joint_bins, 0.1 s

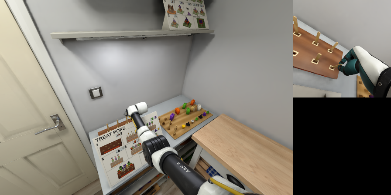R joints 51 -2 40 -1 -54 -1, 698 -209 122, 0 0 -100, 100 3 0, 0, tips 15 37 124, 16 52 126, 7 45 63, -10 43 56, -22 42 51. Torso joints 456. Base. Head -23 33. Camera 75 -38 759, 77 -33 -55, -40 -92 0

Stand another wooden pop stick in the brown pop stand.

128 128 128 128 128 128 10 128 125 128 127 132 128 128 128 129 128 128 129 128 128 128 128 128 128 128 128 128
